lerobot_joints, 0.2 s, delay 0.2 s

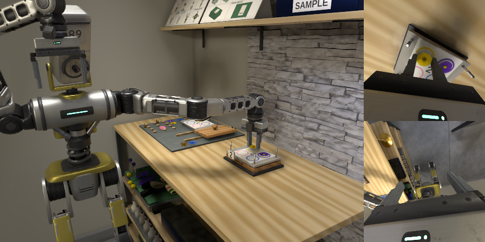R joints 157 13 -115 74 -27 105 -125, 337 -52 452, 0 0 -100, 0 -100 0, 110. L joints 86 40 92 51 -87 -89 13, 276 717 67, 0 0 -100, 97 25 -1, 36. Torso joints 407. Base. Camera 1220 -124 571, -85 43 -29, 46 89 -4
{"right_j1.pos": 157.1, "right_j2.pos": 12.8, "right_j3.pos": -115.3, "right_j4.pos": 74.5, "right_j5.pos": -27.0, "right_j6.pos": 104.9, "right_j7.pos": -125.1, "right_grip.pos": 100, "left_j1.pos": 85.7, "left_j2.pos": 40.1, "left_j3.pos": 91.8, "left_j4.pos": 51.2, "left_j5.pos": -87.1, "left_j6.pos": -88.9, "left_j7.pos": 13.3, "left_grip.pos": 33, "t1.pos": 407.0, "forward.pos": 0.0, "left.pos": 0.0, "turn_left.pos": 0.0}

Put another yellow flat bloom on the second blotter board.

{"right_j1.pos": 157.1, "right_j2.pos": 12.8, "right_j3.pos": -115.2, "right_j4.pos": 74.4, "right_j5.pos": -27.0, "right_j6.pos": 105.0, "right_j7.pos": -125.1, "right_grip.pos": 100, "left_j1.pos": 84.9, "left_j2.pos": 40.2, "left_j3.pos": 93.7, "left_j4.pos": 51.1, "left_j5.pos": -87.1, "left_j6.pos": -87.2, "left_j7.pos": 13.2, "left_grip.pos": 31, "t1.pos": 406.9, "forward.pos": -0.2, "left.pos": 0.0, "turn_left.pos": 0.0}
